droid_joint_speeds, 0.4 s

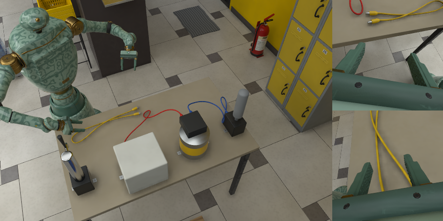R joints 95 55 -121 98 -24 18 -94, 531 -181 86, 36 74 -57, 90 -43 1, 58. L joints 6 59 7 112 -103 72 -63, 471 318 171, 48 -66 -57, -81 -58 0, 78. Torso joints 313. Base. Camera 1640 -612 1564, -41 46 -79, 77 64 -3

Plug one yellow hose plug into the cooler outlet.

[0.19, -0.38, -0.32, 0.64, 0.79, -1.49, 0.48, 0.31, 0.00, 0.00, 0.00, 0.00, 0.00, 0.00, 0.00, 0.29, 0.000, 0.000, 0.000, 0.000]
